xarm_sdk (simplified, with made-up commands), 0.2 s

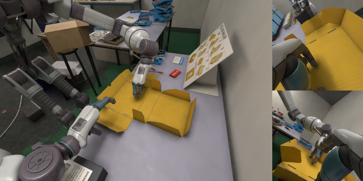R 623 -192 94, 6 63 -77, 8 77 63, 119, tips 21 -14 152, 30 130 153, 6 130 155. L 689 68 17, 1 -1 -100, -3 100 -1, 39, tips 21 -17 147, 22 -100 149, 9 -54 93. Base. Camera 878 -413 533, -29 66 -70, 93 36 -5
right.set_servo_cartesian([623.0, -192.5, 94.5, 140.7, -0.3, 174.4])
right.set_gripper_position(850)
right.move_thumb(21.1, -13.6, 151.8)
right.move_index(29.8, 129.8, 153.4)
right.move_middle(5.6, 130.3, 154.6)
left.set_servo_cartesian([689.1, 67.5, 17.5, -179.3, 0.7, -178.1])
left.set_gripper_position(281)
left.move_thumb(20.7, -17.3, 146.5)
left.move_index(21.7, -99.9, 148.9)
left.move_middle(8.8, -54.1, 92.9)
base.move(0.0, 0.0, 0.0)

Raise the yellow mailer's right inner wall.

right.set_servo_cartesian([626.4, -166.4, 72.6, 140.3, 0.0, 173.9])
right.move_thumb(21.9, -12.8, 152.1)
right.move_index(29.7, 129.9, 153.4)
right.move_middle(5.5, 130.1, 154.5)
left.set_servo_cartesian([687.2, 67.8, -1.6, -179.5, -0.1, -178.9])
left.set_gripper_position(290)
left.move_thumb(18.8, -17.0, 147.3)
left.move_index(22.7, -101.7, 150.2)
left.move_middle(8.8, -54.1, 93.0)
base.move(0.0, 0.1, 0.0)
